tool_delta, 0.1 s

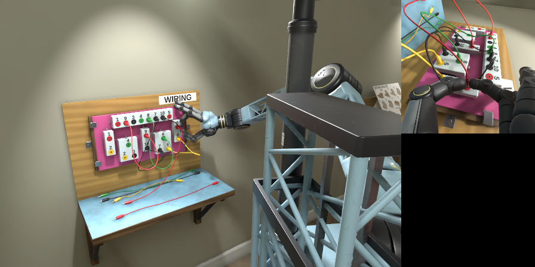R -96 337 1207, -99 14 2, -14 -98 -10, 4, tips 0 -16 158, 30 114 166, 0 11 161, -30 115 165. Base. Camera 1342, 0 29 96, 100 1 0

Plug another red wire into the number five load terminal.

R515500492500500500496t500508496i500498501m500488493r500499501 B500500500
